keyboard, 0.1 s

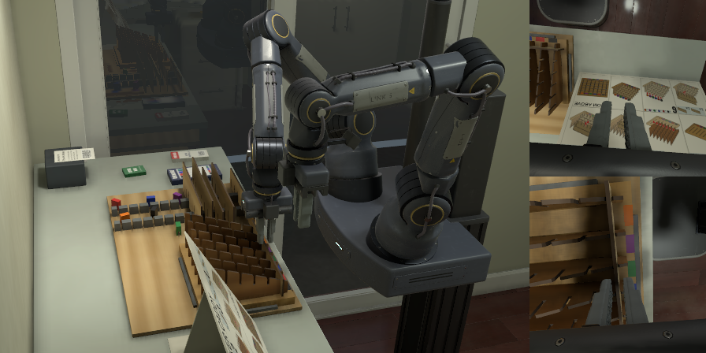R 33 891 1363, 0 100 0, 96 0 28, 13. L 90 642 1051, 0 100 0, 28 0 -96, 14. Base. Camera 987, 2 47 88, 100 -4 0

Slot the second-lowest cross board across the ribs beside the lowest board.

R> a2 r2 w11 z3
